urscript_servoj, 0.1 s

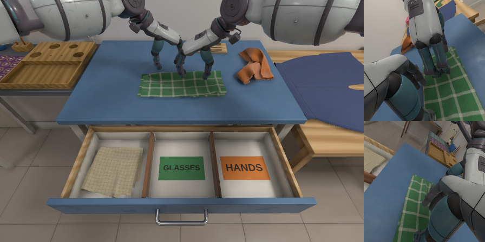R joints 128 37 -105 88 117 -48 -38, 801 -46 194, 2 -1 -100, 21 98 -1, 62, tips 21 17 153, 30 99 154, 6 99 154. L joints 125 32 -100 74 118 -52 -40, 872 50 193, 0 1 -100, -30 95 1, 62, tips 21 -16 153, 30 -99 154, 6 -99 154. Torso joints 378. Base. Head 0 50. Camera 230 0 597, 64 0 -77, 0 -100 0
servoj([2.2363, 0.6407, -1.8278, 1.5291, 2.0437, -0.8381, -0.6658]) # right
rq_move(122) # right
set_thumb([0.021, 0.017, 0.153]) # right
set_index([0.030, 0.099, 0.154]) # right
set_middle([0.006, 0.099, 0.154]) # right
servoj([2.1735, 0.5513, -1.7522, 1.2944, 2.0526, -0.9083, -0.6937]) # left
rq_move(122) # left
set_thumb([0.021, -0.016, 0.153]) # left
set_index([0.030, -0.099, 0.154]) # left
set_middle([0.006, -0.099, 0.154]) # left
set_torso([0.378])
set_base([0.000, 0.000, 0.0000])
set_head([-0.0007, 0.8743])

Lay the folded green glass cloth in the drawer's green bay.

servoj([2.1792, 0.5785, -1.7795, 1.4646, 2.1027, -0.9181, -0.8418]) # right
rq_move(123) # right
set_thumb([0.022, 0.016, 0.153]) # right
servoj([2.1228, 0.4635, -1.7068, 1.1701, 2.1116, -0.9979, -0.8827]) # left
set_thumb([0.021, -0.017, 0.153]) # left
set_torso([0.381])
set_head([-0.0007, 0.8730])
